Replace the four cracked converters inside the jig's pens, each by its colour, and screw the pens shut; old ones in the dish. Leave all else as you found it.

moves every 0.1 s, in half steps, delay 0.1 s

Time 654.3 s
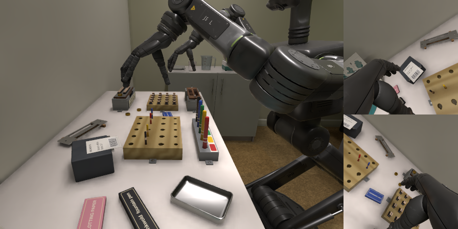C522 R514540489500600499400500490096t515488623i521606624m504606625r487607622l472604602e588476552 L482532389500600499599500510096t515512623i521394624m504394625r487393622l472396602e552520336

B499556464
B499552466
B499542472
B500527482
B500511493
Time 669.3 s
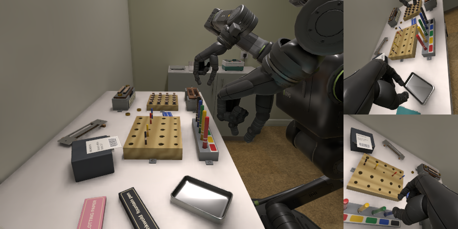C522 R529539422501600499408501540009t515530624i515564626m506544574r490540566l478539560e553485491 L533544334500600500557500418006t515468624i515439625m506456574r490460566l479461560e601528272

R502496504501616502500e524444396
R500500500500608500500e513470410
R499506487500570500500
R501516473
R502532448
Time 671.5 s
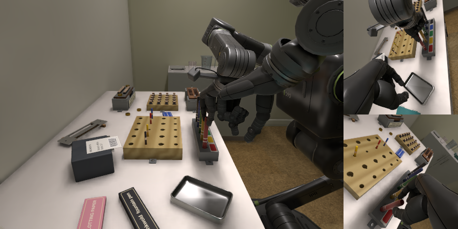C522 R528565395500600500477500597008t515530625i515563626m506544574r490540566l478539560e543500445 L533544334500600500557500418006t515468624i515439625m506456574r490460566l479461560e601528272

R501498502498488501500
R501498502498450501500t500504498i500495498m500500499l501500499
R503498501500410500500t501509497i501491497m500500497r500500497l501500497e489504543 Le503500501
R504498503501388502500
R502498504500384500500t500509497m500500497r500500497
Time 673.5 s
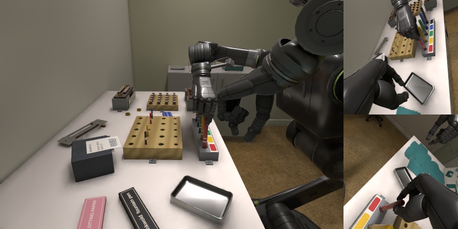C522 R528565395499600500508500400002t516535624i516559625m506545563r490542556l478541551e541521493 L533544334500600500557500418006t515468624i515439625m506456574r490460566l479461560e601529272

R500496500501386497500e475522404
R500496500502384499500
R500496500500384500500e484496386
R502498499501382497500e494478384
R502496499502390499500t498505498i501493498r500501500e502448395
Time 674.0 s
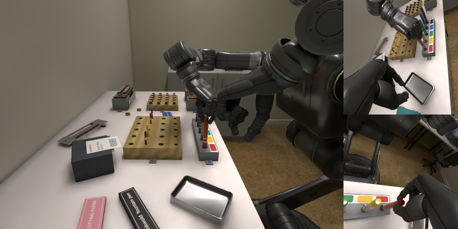C522 R528565395499600499591501459002t516536624i516559625m506545563r490542556l478542551e536527471 L533544334500600500557500418006t515468624i515439625m506456574r490460566l479461560e601528272

R502496499502430499500t499502499i500498499
R503496501502482499500t500499500i500501500r500499500e503478479
R503496501500544500500t500499500i500501500r500499500
R503496501500590500500t500498500i500501500e500496575
R501498502499614498500t500497500i500502500
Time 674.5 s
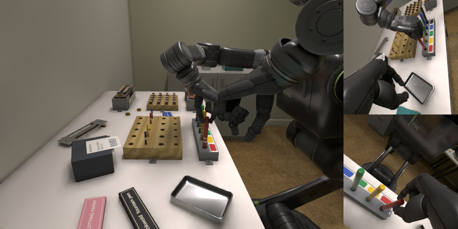C522 R528565395499600500600501498004t516534624i516561626m506545563r490542556l478542551e536520460 L533544334500600500557500418006t515468624i515439625m506456574r490460566l479461560e601528272

R501496502499618498500e510492608
R503498501499618498500t500498500i500502500
R504496503499618498500t500498500m500500502r500500502l500499501e528462597
R504496503497612499500t499499500i499500500m500498504r500500504l501497503
R503496501497602499500t499499500m500499508r500499503l501498505e535420552
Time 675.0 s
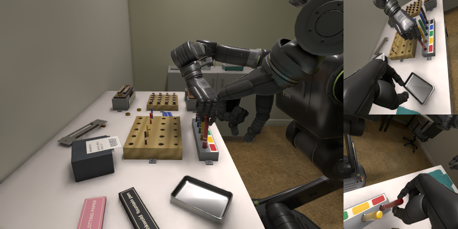C522 R528565395500600501550501414009t516531624i516564626m506545563r490542556l478541551e540516486 L533544335500600500557500418006t515468624i515439625m506456574r490460566l479461560e601529272

R504498500497592499500m500500505r500499506
R503496501498580501500m500500503e536398501
R503498501498570501500m500500502r500499504l500501503
R501498502499568498500r500500502l500500504e540394462
R501496502499566498500m500500502r500500502l500500503
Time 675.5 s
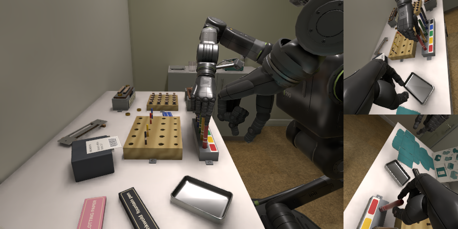C522 R528565395499600500476500403008t515530624i515564626m507544570r490540564l479539556e549493492 L533544334500600500557500418006t515468624i515439625m506456574r490460566l479461560e601528272

R503498501500562500500m500500502r500500502e525438455
R503498501500562500500m500500502e501486473
R501498502500570500500m499500502e482518480
R499496503500588500500
R500498500500606500500
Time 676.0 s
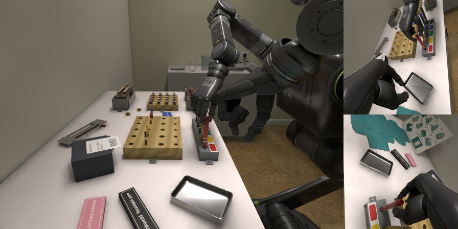C522 R528565395500600500432500427008t515530624i515564626m507543573r490540566l478539559e552482483 L533544334500600500557500418006t515468624i515439625m506456574r490460566l479461560e601528272

R501496497498614501500m500500501
R504498498500618500500e508476384
R503498501500620500500e494508392
R501498502500618500500e466558419
R504500503500618500500e445602439
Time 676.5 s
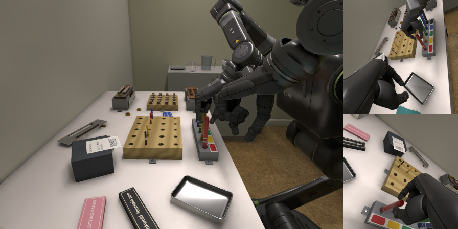C522 R528564395500600499403500523008t515530624i515564626m506543574r490540566l478539559e552479460 L534544334500600500557500418006t515468624i515439625m506456574r490460566l479461560e601528272

R502500504501618497500e451608443
R504500503501618497500
R505498502501604497500t500504500i501495500
R505498502500560500500t500505500i501494500
R504498503500518500500i501494500
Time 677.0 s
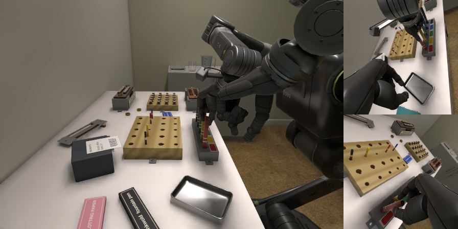C522 R528564395500600500468500595007t515531624i515563626m506543574r490540566l478539559e543499446 L533544334500600500557500418006t515468624i515439625m506456574r490460566l479461560e601529272

R501500502500498500500t500504500i500499500
R501498502500482500500t500503499i501495498m500500499r500500499
R503500501500442500500t500507498i501491497m500500497r500500497l501500498
R503498501500404500500e488506550 Le503500501
R504498503500386500500t500509497i501491497m500500497r500500497l501500497
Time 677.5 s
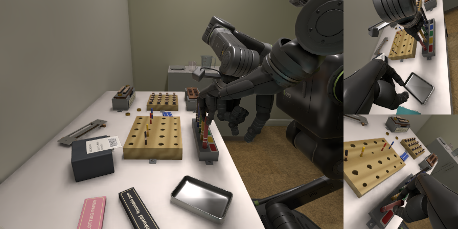C522 R528565395500600500460500591002t515534624i516559625m506544573r490540565l479539559e543499447 L533544334500600500557500418006t515468624i515439625m506456574r490460566l479461560e601529272

R502498504498384501500m500500497r500500497e496488577
R504498503500382500500m500500497r500500497l500500498
R504498503500384500500m500500497r500500497l500500498
R501498502500384500500m500500497r500500497l500501498
R502498504500384500500
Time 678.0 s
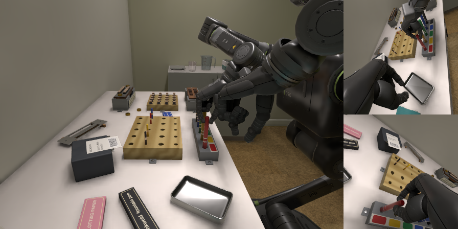C522 R528565395500600500403500523002t515534624i516558625m506544569r490540561l479539555e541498468 L533544334500600500557500418006t515468624i515439625m506456574r490460566l479461560e601529272

R502498504498386501500m500500497r500501497l500501498
R502498504497390499500e514538593
R499498503497400499500m500500497l500501498 Le504494498
R499496503498410501500
R499496503498416501500m500501498r499501499
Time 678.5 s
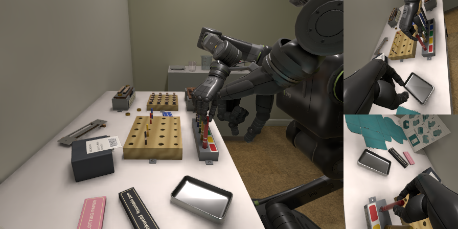C522 R528565395500600500434500425002t516534624i516558625m506544565r490541557l478541552e544506492 L533544335500600500557500417006t515468624i515439625m506456574r490460566l479461560e601529272

R499498503499418498500
R498498501499418498500e488558497
R498496501499412498500m500500499r500502499
R499496503499406498500
R499496503499398498500
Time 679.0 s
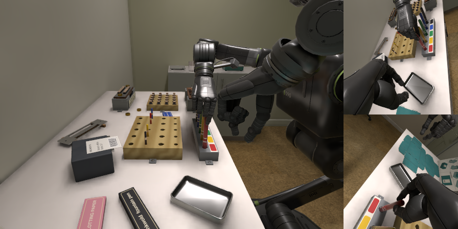C522 R528565395499600500495500400002t516534624i516558625m506545563r490541556l478541552e542518495 L533544334500600500557500418006t515468624i515439625m506456574r490460566l479461560e601528272

R500498500499392498500
R500498500500386500500e474520402
R500496500502382499500
R500496500502382499500e487494382
R502496499502382499500e495470385
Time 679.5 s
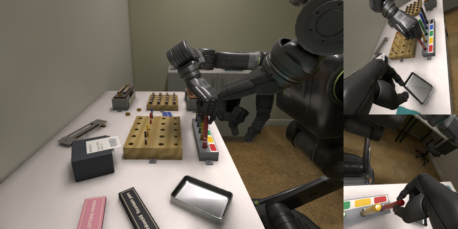C522 R528565395499600499583501445002t516535624i516559625m506545562r490543556l478541551e536527475 L533544334500600500557500418006t515468624i515439625m506456574r490460566l479461560e601528272

R502496499502396499500e504446399
R500496500502438499500
hold
hold
hold
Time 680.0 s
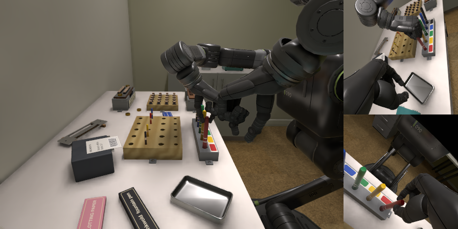C522 R528564395500600499599501511002t516535624i516559625m506545562r490543556l478541551e536520457 L533544334500600500557500418006t515468624i515439625m506456574r490460566l479461560e601528272

R502496499t499507498
R502496499502512499500t500503499i501496499
R502496499500550500500t500499500i500501500e498496538
R503498501500592500500
R502496504499616498500t500498500i500501500e503494605
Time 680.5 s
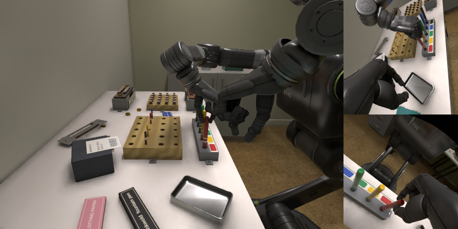C522 R528564395499600500600501498003t516534624i516560626m506545562r490543556l478541551e536520460 L533544334500600500557500418006t515468624i515439625m506456574r490460566l479461560e601528272

R502496504499620498500t500498500i500501500
R503496501499620498500t500498500i500502500e520478605
R502496499497618499500i499501499
R503496501497612499500i499501499e532446578
R503496501497604499500m500500502r500499502l500499503e535418552
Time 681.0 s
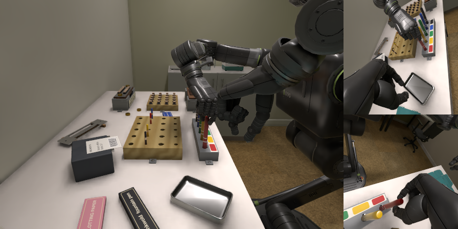C522 R528565395499600501551501414007t516532624i516562626m506545562r490543556l478541551e540516486 L533544335500600500557500418006t515468624i515439625m506456574r490460566l479461560e601528272

R503496501496594497500t499499500i500501500m500499507r500498506
R503496501497580499500m500499505r500499505e535404504
R503498501499570498500m500498505r500499503l501498503
R503498501500568500500m500500505r500498504l501498503
R503498501500566500500m500500505l501499503
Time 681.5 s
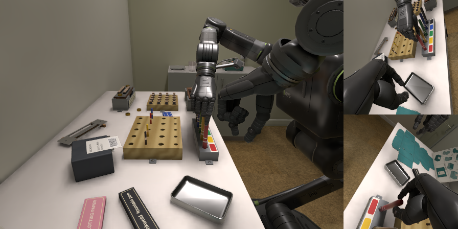C522 R528564395500600500476500403008t515531624i515564625m507543568r490541561l478540555e548494492 L533544334500600500557500418006t515468624i515439625m506456574r490460566l479461560e601528272

R504498503500564500500m500501504r500499503e523440459
R501498502499564498500r500500502l500500502e502484475
R501498502498574501500m500500502e482516480
R499498503498592501500r500501501
R500496500498606501500r500501501l500500501
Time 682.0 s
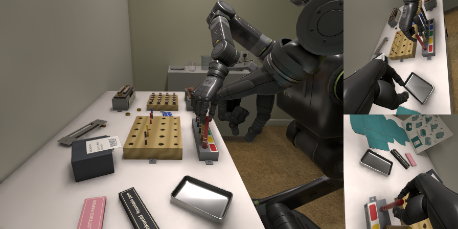C522 R528565395500600500426501433008t515531624i515564625m507543574r490539565l479539559e552483484 L533544334500600500557500418006t515468624i515439625m506456574r490460566l479461560e601528272

R501496497500616500500e503470388
R504496498502618499500
R503498501500620500500e492510393
R502498504500620500500e464564418
R502500504500618500500e447604434
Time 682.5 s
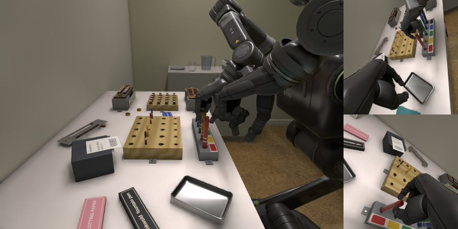C522 R528564395500600499401500514008t515531624i515564625m507543574r490540566l478539560e551480460 L533544334500600500557500418006t515468624i515439625m506456574r490460566l479461560e601528272

R504500503501620497500e452612441
R504500503501620497500t500499500
R505500502501600497500t500503500i500497500
R504498500500554500500t500504500i500496500
R504498503500516500500
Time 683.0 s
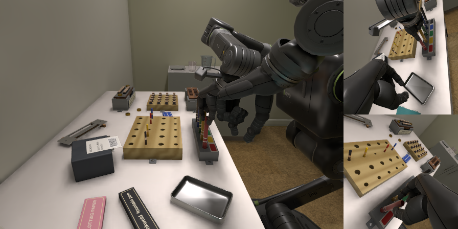C522 R528564395500600500469500595008t515531624i515563625m507543574r490540566l478539560e542500446 L533544334500600500557500418006t515468624i515439625m506456574r490460566l479461560e601528272

R502498504500498500500t500504500i501496500
R501498502499478498500t500499500i500499500
R501498502499436498500t500504499i500496499m500500499r500500499l501501499
R503498501500400500500t501508497i501493497m500500497r500500497l501500497
R504498503498384501500l501501497
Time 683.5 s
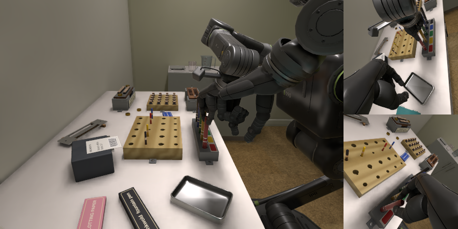C522 R528564395500600500458500591003t515533624i516560625m507543574r490540566l479539559e542500448 L533544334500600500557500418006t515468624i515439625m506456574r490460566l479461560e601528272

R504498503498384501500t500508498i501493498m500500497r500500497
R502498504500384500500m500500497r500500497l501500497
R501496502501382502500m500500497r500500497l500500498e495522602
R501498502500382500500m500500497r500500497l500500498
R501498502500384500500m500500497r500500497l500500498e505536610
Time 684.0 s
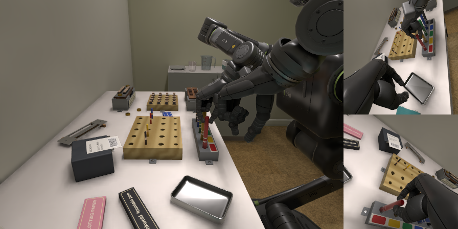C522 R528564395500600500402500522002t516534624i516559625m507543570r490540562l479539555e541499469 L533544334500600500557500418006t515468624i515439625m506456574r490460566l479461560e601528272

R502496504498386501500
R504498503498392501500m500500497r500501497l500501498e516532587
R501498502497400499500
R498498501499408498500m500500497
R498498501497416499500
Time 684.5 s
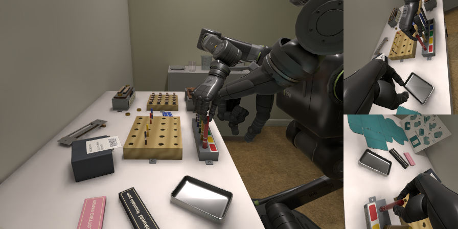C522 R528564395500600501436500423002t516534624i516559625m507544566r490541557l479540552e544508493 L533544335500600500557500418006t515468624i515439625m506456574r490460566l479461560e601528272

R498498501497418499500m500501498r499501499l500501499
R499496503499416498500
R499496503499410498500
R500498500499404498500r500502499
R500498500499398498500
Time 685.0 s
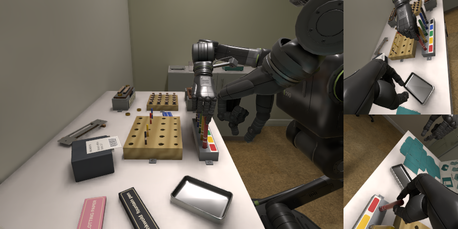C522 R528564395499600500506500400002t516534624i516559625m507545563r490542556l478542551e542519494 L533544334500600500557500418006t515468624i515439625m506456574r490460566l479461560e601528272

R500498500501390497500
R500496500501384497500
R502496499501384497500e482502389
R503498501502384499500
R503498501502382499500e498460386
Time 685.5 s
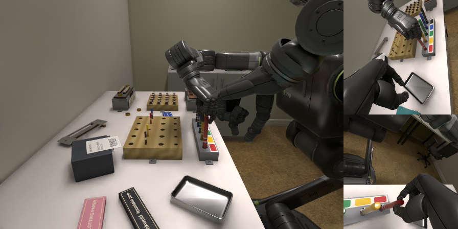C522 R528564395499600499585500448002t516535624i516559625m507545563r490543556l478542551e536528474 L533544334500600500557500418006t515468624i515439625m506456574r490460566l479461560e601528272

R502496499502402499500t500504499i501495499e505446412
R503496501502450499500t500501500i500499500e505450449
R503498501501506497500t500499500i500501500
R501496502499560498500t500498500i500501500e500492547
R502498504500592500500t500497500i500502500
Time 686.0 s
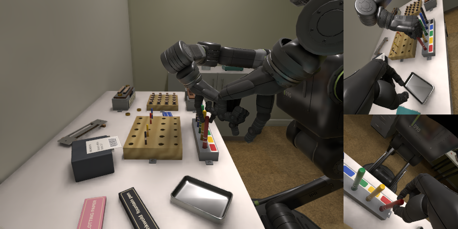C522 R528564395500600500600501508003t516534624i516560626m507545563r490543556l478542551e537519458 L533544334500600500557500418006t515468624i515439625m506456574r490460566l479461560e601528272

R502496504500606500500e505492597
R503498501499608498500i500501499
R503496501499610498500e519480597
R503498501499610498500m500500502r500499502l500499501
R503496501499608498500t499499500m500497504r500496504l501497503e531448576
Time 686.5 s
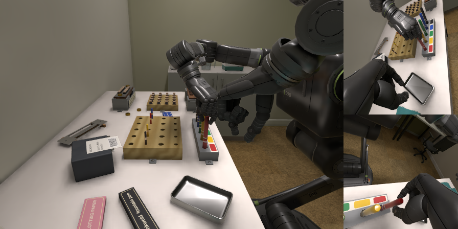C522 R528564395499600500567501426007t516532624i516563625m507545563r490543556l478542551e538516481 L533544335500600500557500418006t515468624i515439625m506456574r490460566l479461560e601528272

R504496500497604499500m499499507r500499505l501498505
R505496502498594501500m499500504r500499503e536410530
R503498501498586501500m500500503r500501505l500500502
R501496502497576499500m500500502l500500502
R503498501499568498500m500500502e540396462
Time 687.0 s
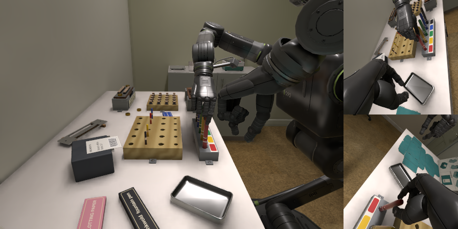C522 R528564395499600500487500401008t515531624i516564625m506543569r490541561l479539556e547498493 L533544334500600500557500418006t515468624i515439625m506456574r490460566l479461560e601528272

R503498501500566500500t500499500m500500502r500500502
R503498501500554500500m500500502l500500502e528436456
R503496501498532501500m500500502r500499501
Rm500500502r500499501
Rl501500501
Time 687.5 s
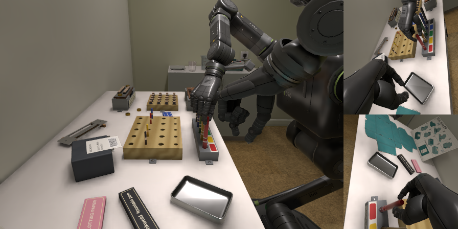C522 R528564395500600500443500418008t515530624i516564625m506543572r490541565l478539558e555479484 L534544334500600500557500418006t515468624i515439625m506456574r490460566l479461560e601528272

Rm500501502
hold
hold
hold
hold
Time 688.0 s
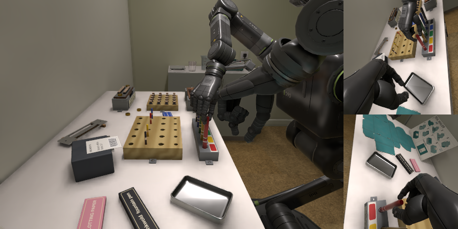C522 R528564395499600500441499419009t515530624i516564625m507544574r490540566l479539559e555479484 L533544334500600500557500418006t515468624i515439625m506456574r490460566l479461560e601528272

R504500503
hold
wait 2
R501498502500530500500e488514497
R501498502500560500500e479524488
R503496501500578500500
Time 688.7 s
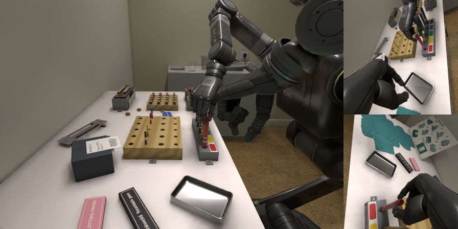C522 R528564395500600500436500423009t515530624i516564625m507544574r490540566l479539559e554480484 L533544334500600500557500418006t515468624i515439625m506456574r490460566l479461560e601528272

R503498501500590500500
R502496499500604500500
R502498499500608500500e507474391
R501498502500610500500e502492395
R501496502500610500500e476538416
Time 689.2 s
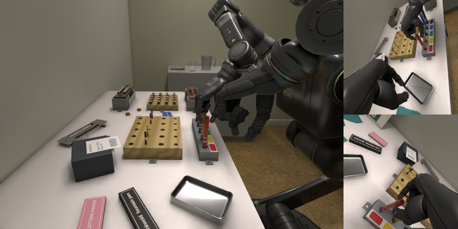C522 R528564395500600500400500494009t515530624i516564625m507544574r490540566l479539559e552478467 L533544334500600500557500418006t515468624i515439625m506456574r490460566l479461560e601528272

R503500501500608500500e450586440
R502500504500606500500e443612449
R502500504501606497500e453612451
R504500503501608497500 Le504498498
R503500501502596499500t500504500i500498500
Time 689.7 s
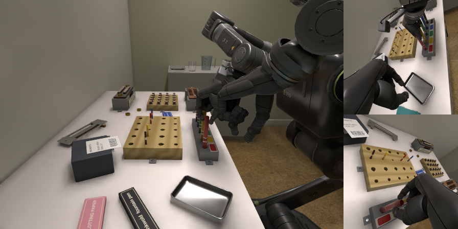C522 R528564395499600499430500572009t515530624i516564625m507544574r490540566l479539559e543497451 L533544334500600500557500418006t515468624i515439625m506456574r490460566l479461560e601529272

R503496501500554500500t500505500i500497500
hold
R502498504500498500500t500504500i500497500
R501500502500480500500t500504500i500497500
R501500502500442500500t500502499i500499500
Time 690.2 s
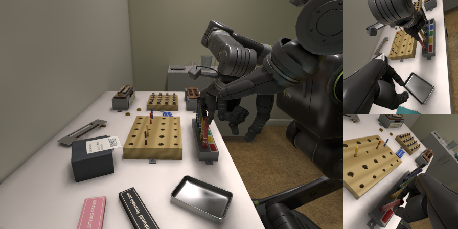C522 R528564395500600500476500597004t515534624i516561625m506544574r490540566l479539559e542502446 L533544334500600500557500418006t515468624i515439625m506456574r490460566l479461560e601528272

R502498504498404501500t500506498i501495498m500500498r500500498l500500499
R504498503498386501500t500508497i501493497m500500497r500500497l500500497
R504498503500384500500i501493498m500500497l501500497e500480571
R501498502500384500500m500500497r500500497
R501496502500384500500m500500497r500500497l501501498
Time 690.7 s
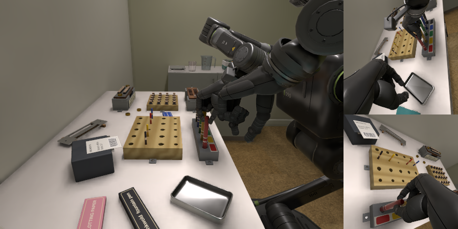C522 R528564395500600500414500552002t515535624i516560625m507544572r490540563l479539557e541498458 L533544335500600500557500418006t515468624i515439625m506456574r490460566l479461560e601528272

R501498502500384500500t501508498i501493498m500500497l500500498e503510607
R501498502498382501500m500500497r500500497l500500498
R504498503498384501500m500500497l500500498
R502498504498386501500m500500497r500501497l500501498e517528594
R501498502498400501500
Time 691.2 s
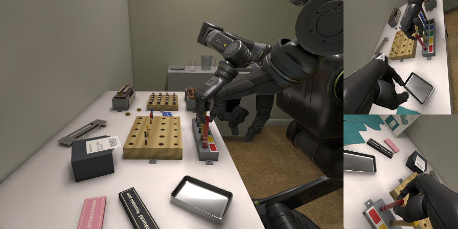C522 R528564395500600500408500462002t515535624i516560625m507544568r490540560l479539554e543502485 L533544334500600500557500418006t515468624i515439625m506456574r490460566l479461560e601528272

R500496500497412499500m500500497l500501498e510522546
R500496500499418498500r499501498
R498498501499418498500
R501498502498418501500m500501498l500501499e489546501
R501498502498414501500r500502499
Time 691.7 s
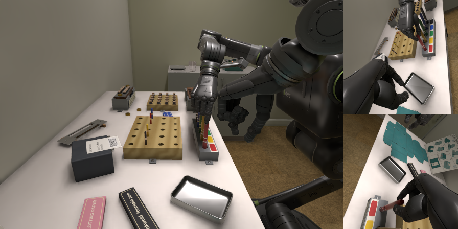C522 R528564395500600500473501404002t515535624i516560625m507544564r490541557l478541551e544509496 L533544334500600500557500418006t515468624i515439625m506456574r490460566l479461560e601528272

R501496502500410500500
R500498500500402500500e474550444
R500498500501394502500
R503498501499386503500
R503498501500382500500e478518391
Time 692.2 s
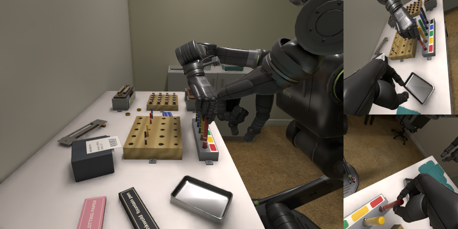C522 R528564395500600500552500415002t516535624i516560625m507545562r490543556l478542551e539522486 L533544334500600500557500418006t515468624i515439625m506456574r490460566l479461560e601527272

R503498501500382500500
R503498501501382502500e492484384
R503498501502392504500t500506498i501495498e501460398
R501496502504434503500t500502500i500499500
R502496504503488501500t500499500i500501500e503480483
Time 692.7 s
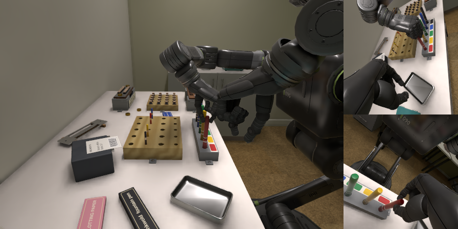C522 R528564395501600498600499499002t516535624i516560625m507545562r490543556l478542551e536521460 L533544334500600500557500418006t515468624i515439625m506456574r490460566l479461560e601528272

R503498505503548501500t500499500i500501500
R502498504501592502500t500498500i500502500e500496580
R502498504501614502500
R502498504500620500500t500499500e512484607
R502498504500620500500i500499500
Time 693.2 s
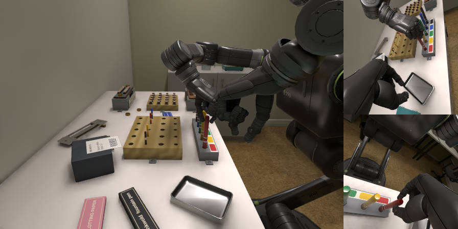C522 R528564395500600500595500468006t516533625i516562625m507545562r490543556l478542551e537519471 L533544334500600500557500418006t515468624i515439625m506456574r490460566l479461560e601528272

R501496502500618500500t500498500i500499500m500500502r500499502l500499501e529460595
R503498501498610501500t499498500i499500500m500497504r500496503l501498505
R503498501498602501500i499501500m500500506r500499505l500499504e536418549
R504498503498590501500m500498505r500499503l501498504e540400523
R502496504498576501500i500501500m499500506r500501505l500499504
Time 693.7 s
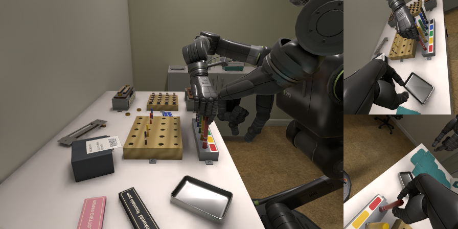C522 R528564395500600501514501401008t516530625i515563625m507543566r490540559l478540554e544507492 L533544334500600500557500418006t515468624i515439625m506456574r490460566l479461560e601528272

R503496501498570501500m499500505l501499504e540394477
R503498501499566498500m499501504l500501503
R503498501500564500500m500500502r500500502l501500502
R502500504500562500500m500500502l500500501e534430449
R503498501500562500500e511472466
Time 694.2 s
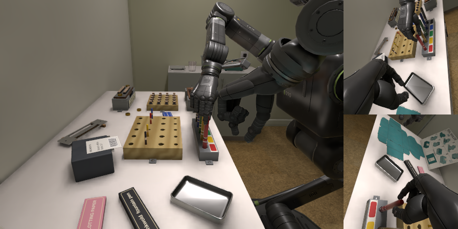C522 R528564395500600500453500412008t515530625i515564625m506543573r490541564l479539559e554481486 L533544334500600500557500418006t515468624i515439625m506456574r490460566l479461560e601527272

R501498502500568500500r500499501e488508479
R499498503498588501500e474524468
R501498502498604501500
R502496499500614500500
R504496498500616500500
